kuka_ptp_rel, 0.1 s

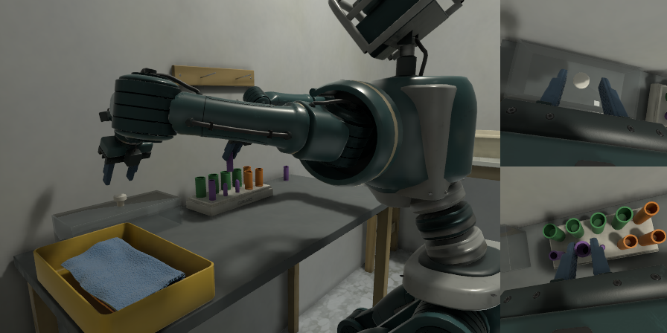R joints 95 10 -86 91 -119 89 78, 543 29 169, 57 0 -82, 2 -100 1, 21. L joints 114 65 -113 96 -99 59 35, 581 375 157, 57 1 -82, 1 -100 0, 50. Torso joints 286. Base. Camera -237 741 345, 68 -70 -20, -72 -69 -2

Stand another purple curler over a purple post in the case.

R: PTP_REL {A1 -0.33, A2 -1.11, A3 -0.31, A4 -1.05, A5 -0.41, A6 -0.29, A7 0.21}
R: GRIP(16.5)
